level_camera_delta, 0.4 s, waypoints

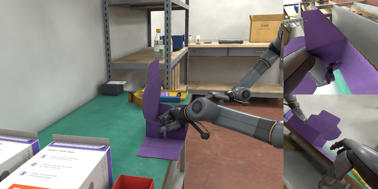R 312 430 1240, -70 70 -13, -69 -71 -13, 71, tips 17 -13 122, 29 105 123, 6 44 75, -13 41 67. L 52 402 929, -87 50 5, -9 -7 -99, 0, tips 16 -34 108, 24 -49 107, 6 -45 64, -14 -43 56. Base. Camera 1199, -1 27 96, 100 3 0

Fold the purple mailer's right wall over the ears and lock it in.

R504556516499496506500t500501500i500500500m500500500r500500499 L499506498499500500500t507480489i499515489m500500500r500500500 B500500500
